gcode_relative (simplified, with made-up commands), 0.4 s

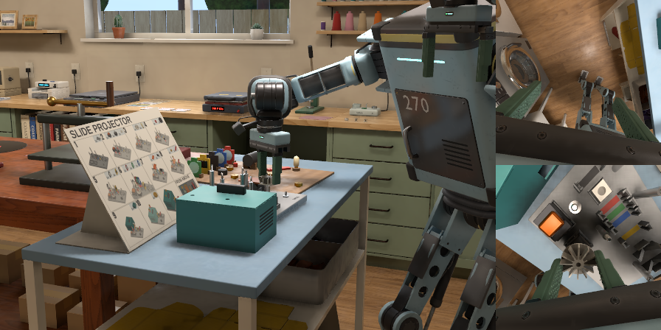R 467 -170 906, 0 0 -100, 16 -99 0, 49. L 333 313 1198, 0 0 -100, 15 -99 0, 110. Base. Camera 1175 1206 1282, -42 -88 -22, -90 43 0

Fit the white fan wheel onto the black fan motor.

T1 G91 G1 X0.6 Y0.3 Z-16.1 A0.0 B0.0 C0.0 S39.3
